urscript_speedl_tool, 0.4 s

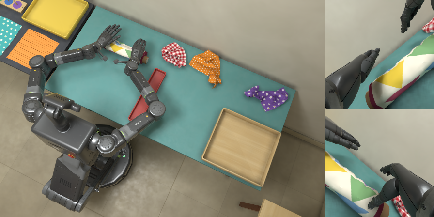R -148 1543 845, 11 86 49, 19 -51 84, 96, tips 15 -12 123, 21 105 125, 4 106 126, -13 106 121, -28 104 102. L -314 1573 923, 30 86 41, -51 51 -69, 29, tips 56 -104 74, 27 -143 97, 4 -153 102, -18 -145 98, -40 -122 85. Base. Camera 1626, 1 96 28, 100 -1 0

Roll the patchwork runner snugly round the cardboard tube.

speedl(in_tool([-0.002, 0.001, 0.001, -0.02, -0.01, 0.00]), a=5) # right
rq_move(0) # right
set_thumb([0.000, 0.000, 0.000]) # right
set_index([0.000, 0.000, 0.000]) # right
set_middle([0.000, 0.000, 0.000]) # right
set_ring([0.000, 0.000, 0.000]) # right
set_little([0.000, 0.000, 0.000]) # right
speedl(in_tool([-0.001, 0.000, 0.001, 0.00, 0.00, 0.00]), a=5) # left
rq_move(177) # left
set_thumb([0.000, 0.000, 0.000]) # left
set_index([0.000, 0.000, 0.000]) # left
set_middle([0.000, 0.000, 0.000]) # left
set_ring([0.000, 0.000, 0.000]) # left
set_little([0.000, 0.000, 0.000]) # left
set_base([0.000, 0.000, 0.000])
